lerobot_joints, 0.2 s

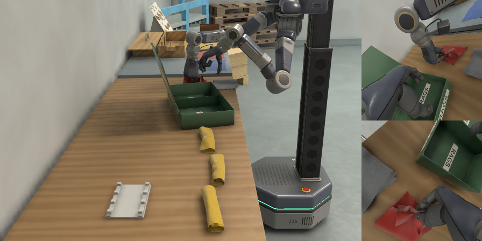R joints -29 72 -32 27 26 -92 -49, 551 93 886, 10 -61 -79, 3 79 -61, 0, tips 14 37 125, 25 47 125, 7 48 126, -10 43 56, -22 42 51. L joints 66 46 -49 113 60 -94 -12, 458 274 987, 8 -4 -100, -88 47 -9, 64, tips 15 -7 125, 24 -86 125, 6 -86 125, -10 -40 66, -22 -39 59. Torso joints 564. Base. Camera 478 2236 1542, 6 -92 -38, -100 -5 -4
{"right_j1.pos": -29.2, "right_j2.pos": 71.9, "right_j3.pos": -31.6, "right_j4.pos": 27.3, "right_j5.pos": 25.8, "right_j6.pos": -91.7, "right_j7.pos": -49.0, "right_grip.pos": 0, "right_thumb_x.pos": 14.3, "right_thumb_y.pos": 37.1, "right_thumb_z.pos": 125.1, "right_index_x.pos": 25.0, "right_index_y.pos": 47.3, "right_index_z.pos": 124.8, "right_middle_x.pos": 6.5, "right_middle_y.pos": 48.5, "right_middle_z.pos": 125.9, "right_ring_x.pos": -9.9, "right_ring_y.pos": 42.9, "right_ring_z.pos": 56.1, "right_little_x.pos": -22.3, "right_little_y.pos": 41.7, "right_little_z.pos": 50.7, "left_j1.pos": 66.2, "left_j2.pos": 45.6, "left_j3.pos": -49.0, "left_j4.pos": 112.5, "left_j5.pos": 60.0, "left_j6.pos": -93.5, "left_j7.pos": -11.5, "left_grip.pos": 67, "left_thumb_x.pos": 15.1, "left_thumb_y.pos": -7.2, "left_thumb_z.pos": 124.6, "left_index_x.pos": 23.5, "left_index_y.pos": -86.1, "left_index_z.pos": 125.2, "left_middle_x.pos": 6.4, "left_middle_y.pos": -86.4, "left_middle_z.pos": 124.8, "left_ring_x.pos": -9.8, "left_ring_y.pos": -40.0, "left_ring_z.pos": 66.0, "left_little_x.pos": -21.6, "left_little_y.pos": -39.2, "left_little_z.pos": 59.1, "t1.pos": 564.2, "forward.pos": 0.0, "left.pos": 0.0, "turn_left.pos": 0.0}

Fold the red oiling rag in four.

{"right_j1.pos": -32.6, "right_j2.pos": 74.1, "right_j3.pos": -33.6, "right_j4.pos": 21.4, "right_j5.pos": 23.5, "right_j6.pos": -90.1, "right_j7.pos": -47.5, "right_grip.pos": 0, "right_thumb_x.pos": 19.4, "right_thumb_y.pos": 75.1, "right_thumb_z.pos": 106.2, "right_index_x.pos": 17.7, "right_index_y.pos": 32.0, "right_index_z.pos": 117.3, "right_middle_x.pos": 3.7, "right_middle_y.pos": 30.8, "right_middle_z.pos": 114.6, "right_ring_x.pos": -10.0, "right_ring_y.pos": 43.4, "right_ring_z.pos": 56.5, "right_little_x.pos": -22.0, "right_little_y.pos": 41.7, "right_little_z.pos": 50.6, "left_j1.pos": 66.2, "left_j2.pos": 45.6, "left_j3.pos": -49.0, "left_j4.pos": 112.5, "left_j5.pos": 60.0, "left_j6.pos": -93.5, "left_j7.pos": -11.5, "left_grip.pos": 67, "left_thumb_x.pos": 15.2, "left_thumb_y.pos": -7.0, "left_thumb_z.pos": 124.6, "left_index_x.pos": 23.5, "left_index_y.pos": -86.3, "left_index_z.pos": 125.2, "left_middle_x.pos": 6.4, "left_middle_y.pos": -86.6, "left_middle_z.pos": 124.8, "left_ring_x.pos": -9.8, "left_ring_y.pos": -40.0, "left_ring_z.pos": 66.1, "left_little_x.pos": -21.5, "left_little_y.pos": -39.2, "left_little_z.pos": 59.4, "t1.pos": 564.2, "forward.pos": 0.1, "left.pos": 0.0, "turn_left.pos": 0.0}
